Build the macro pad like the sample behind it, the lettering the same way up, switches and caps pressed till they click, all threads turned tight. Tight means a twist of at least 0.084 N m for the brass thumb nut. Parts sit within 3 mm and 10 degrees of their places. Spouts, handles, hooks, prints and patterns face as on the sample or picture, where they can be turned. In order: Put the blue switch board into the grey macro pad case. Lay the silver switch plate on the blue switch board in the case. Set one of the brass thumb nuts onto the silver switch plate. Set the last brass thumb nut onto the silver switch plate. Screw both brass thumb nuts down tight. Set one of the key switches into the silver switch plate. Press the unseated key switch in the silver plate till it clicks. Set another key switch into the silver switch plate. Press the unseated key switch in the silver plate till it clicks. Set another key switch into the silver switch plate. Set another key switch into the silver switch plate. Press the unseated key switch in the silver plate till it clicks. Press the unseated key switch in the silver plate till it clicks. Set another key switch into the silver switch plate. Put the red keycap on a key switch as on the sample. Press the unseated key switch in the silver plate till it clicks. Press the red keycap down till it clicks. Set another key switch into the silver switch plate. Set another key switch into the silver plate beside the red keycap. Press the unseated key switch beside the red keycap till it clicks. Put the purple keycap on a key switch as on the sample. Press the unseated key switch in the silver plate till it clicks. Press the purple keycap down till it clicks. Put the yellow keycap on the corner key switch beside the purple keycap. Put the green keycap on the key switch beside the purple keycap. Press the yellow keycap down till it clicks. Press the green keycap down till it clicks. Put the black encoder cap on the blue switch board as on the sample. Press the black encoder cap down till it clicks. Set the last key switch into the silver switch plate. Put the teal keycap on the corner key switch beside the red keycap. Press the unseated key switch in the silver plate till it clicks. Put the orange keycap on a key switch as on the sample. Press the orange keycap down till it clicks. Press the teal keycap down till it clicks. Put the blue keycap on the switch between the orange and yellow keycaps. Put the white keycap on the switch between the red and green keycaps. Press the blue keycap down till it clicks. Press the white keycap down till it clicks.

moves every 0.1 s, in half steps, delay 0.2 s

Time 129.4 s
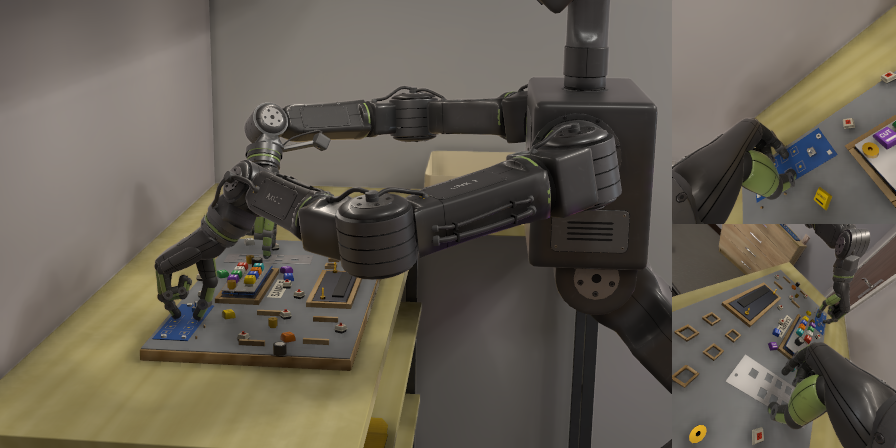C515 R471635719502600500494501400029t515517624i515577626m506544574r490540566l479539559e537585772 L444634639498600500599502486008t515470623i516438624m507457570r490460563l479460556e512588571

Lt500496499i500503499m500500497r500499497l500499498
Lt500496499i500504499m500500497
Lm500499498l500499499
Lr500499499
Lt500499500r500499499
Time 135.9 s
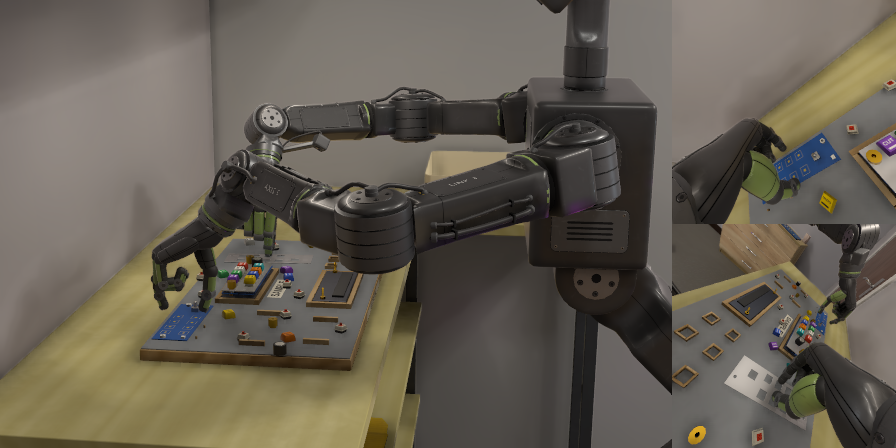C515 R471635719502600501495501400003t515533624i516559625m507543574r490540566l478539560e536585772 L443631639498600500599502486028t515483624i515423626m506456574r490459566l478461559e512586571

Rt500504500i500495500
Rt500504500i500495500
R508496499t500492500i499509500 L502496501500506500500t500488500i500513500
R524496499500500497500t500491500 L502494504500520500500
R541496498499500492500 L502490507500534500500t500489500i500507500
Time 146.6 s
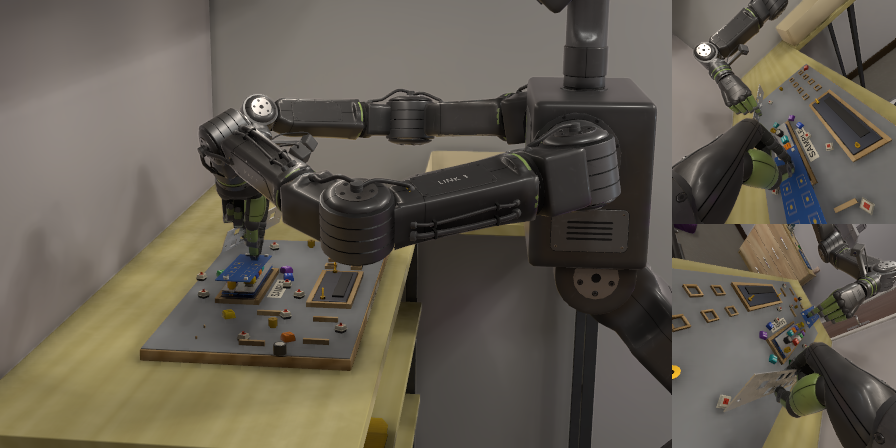C515 R464629721478597488521492403000t515540622i516557624m507544561r490543556l478542551e536587771 L470617665499600501486501401000t515461624i516445626m506455564r490458558l479459552e507586582

R581504497487466503500 L571498543500498500500e495502512
R579504499487468503500t504506498 L569502545e495502512
R579504499487468503500 L568504544e494502516
R574504499487470503500 L566508540502500501500e493500520
R562504497489474501500 L556510533
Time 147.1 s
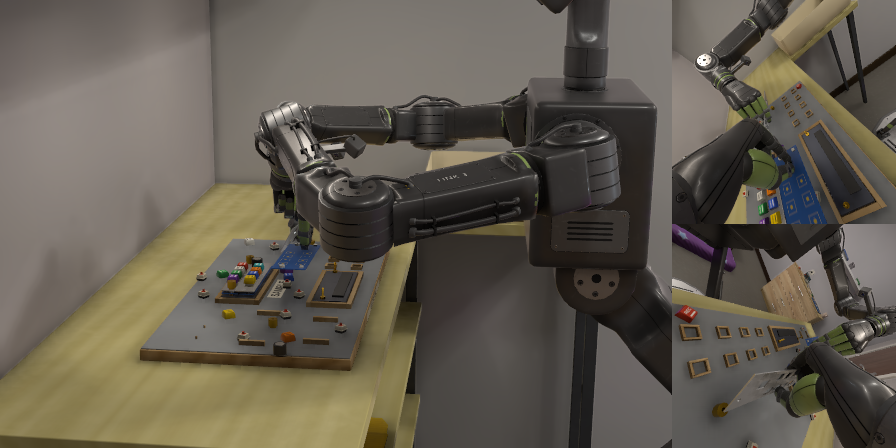C515 R486630720480593470550484415000t515540622i516557624m507544561r490543556l478542551e548591781 L489617677498600501488501401000t515461624i516445626m506455564r490458558l479459552e506585583

R544506498493482499500t505505498 L542512525t502492498i501508497
R528506497496490499500 L527514515
R515506497498494499500 L513518506
R507504498 L506518499
L501512496
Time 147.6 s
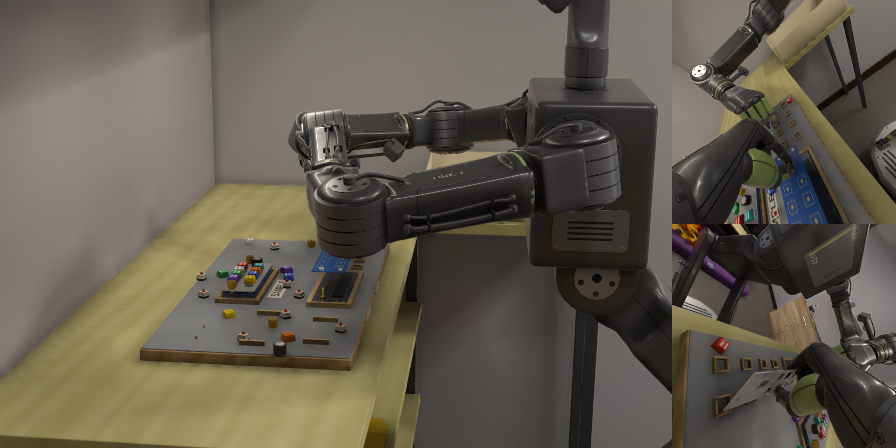C515 R501631720486590458566477429000t515540622i516557624m507544561r490543556l478542551e555594785 L502621686498600501488501401000t516462625i516446626m506455564r490458558l479459552e505586588

R501500498 L500506497
hold
hold
hold
hold
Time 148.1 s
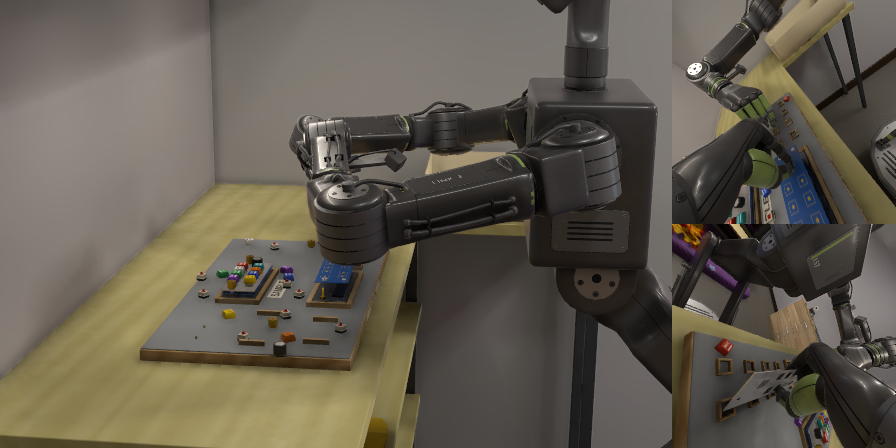C515 R501632720487590458567477430000t515540622i516557624m507544561r490543556l478542551e555594785 L502624686498600502488501401000t516462625i516446626m506455564r490458558l479459552e505588588

L503498497500498500500
L501498496
R501496496
hold
hold
R501498498
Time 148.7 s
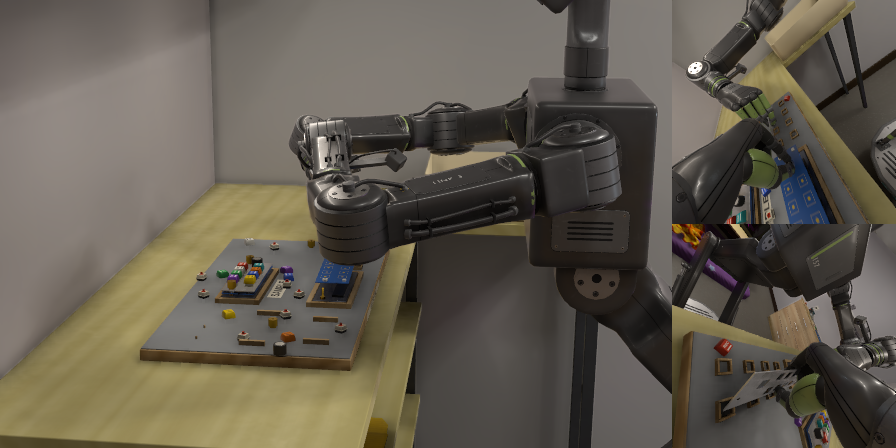C515 R501632719487590458567477430000t515540622i516557624m507544561r490543556l478542551e555594785 L502624686498600502489501401000t516462625i516446626m506455564r490458558l479459552e505588587

R501500498502500501500
R501504498506500502500 L503502497499504502500
R501510498510500501500 L501506498499506502500
R501510498507500501500e496494499 L501506498
R501508498 L500506497
R501502498502500501500 L501506496
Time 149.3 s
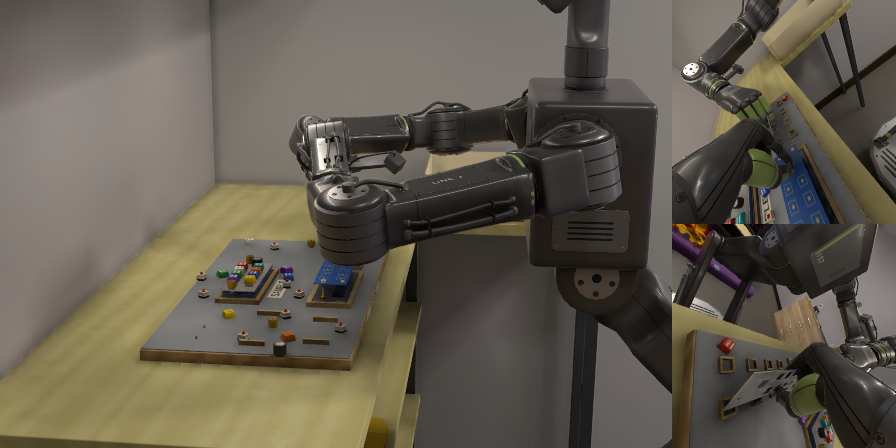C515 R501634719486591462567481429000t515540622i516557624m507544561r490543556l478542551e554594785 L502625686497600501486501401000t516462625i516446626m506455564r490458558l479459552e505588588

L503504497
R504496501501498498500 L501502498
R506494502504496498500t504503499i501492497m500501501 L501502498
R507492501504492498500t501501500i500497499 L501504498
R507494501507490498500t500499500i500501500m499500500 L501504498
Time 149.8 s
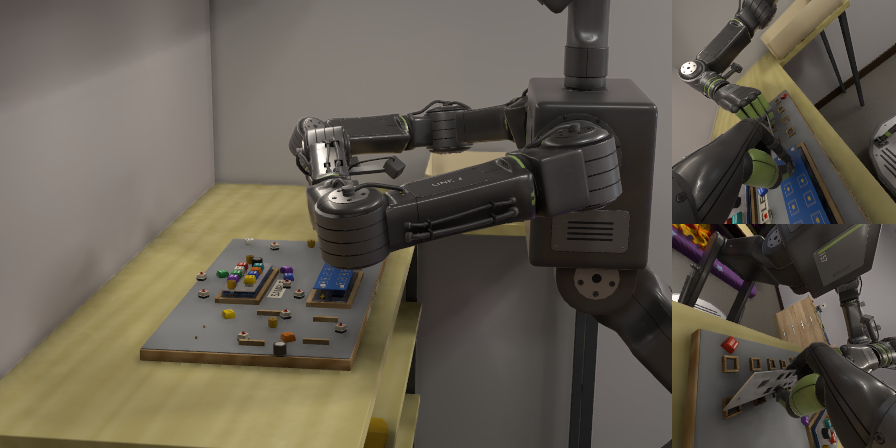C515 R501635720487592463568482429000t515540622i516557624m507544561r490543556l478542551e554594785 L502627686497600501486501401000t516462625i516446626m506455564r490458558l479459552e506590588

R506496499510488498500t500498500i500503500m499500500 L501504498
R504496498510486498500t501499500i500501500 L503506497
R503496497511482496500t500497500i499502500 L503508497
R503498497514480496500t500492500i499506500m501500502r500500501l500500501 L501508498
R504498495515480497500t500489502i499510501m501499507r500498504l501498503 L501504498
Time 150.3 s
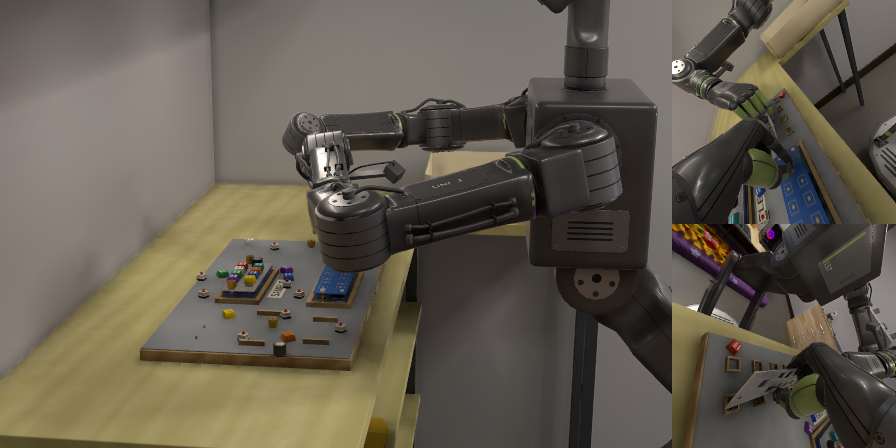C515 R503634721493595469575485436000t515538622i517560624m506544560r490543556l478542551e551592783 L502629686497600501486501401000t516462625i516446626m506455564r490458558l479459552e506591587

R505498497515480497500t500490502i499511501m500499507r500499503l501498503 L501502498
R504496495516478500500t500491502i499511501m499500511r500498507l501497504 L503502497
R504498495516478500500t500492501i499510500
R505498494516480500500t500493500i499510499m500501507l501499503
R504498493516480500500t500493500i499508499m500502507r500500502
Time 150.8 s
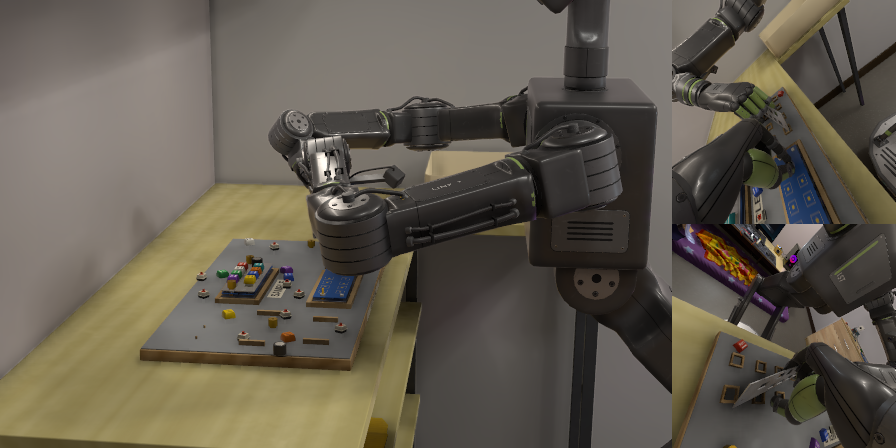C515 R503634721499598482587491451019t515524624i515575626m506543571r490540562l479539556e543591777 L502630686497600501486501401000t516462625i516446626m506455564r490458558l479459552e506592587

R506500492514480499500t500494500i499506499m500502506r500500502l500500502e475482479
R506498492513482500500t500494500i500505500e479478482
R505498494512484502500m500501503e483480486
R507498495510486501500t501494500i501504500l500501501e486482488
R507498495507490501500e489484491 L503498500
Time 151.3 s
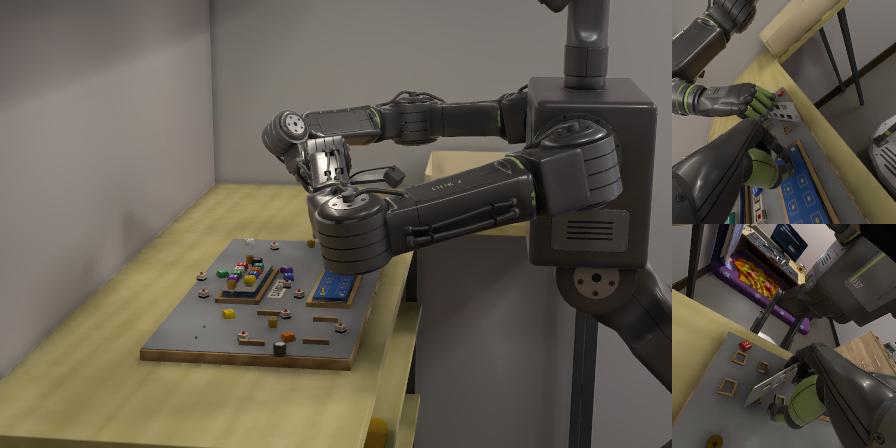C515 R504634720502600495594497467036t515515624i514587625m506545579r490540566l479538559e537587772 L502630685497600501486501401000t516462625i516446626m506455564r490458558l479459552e506591587

R505498497506492502500t500497500i500501500m499500500e492484494
R504496498i500498501m500499495
R504492498i500496501m500499494e495488496
R503482500i500496501m500499495e499480502
R501470498500500500500i500497500m500499497e499470502
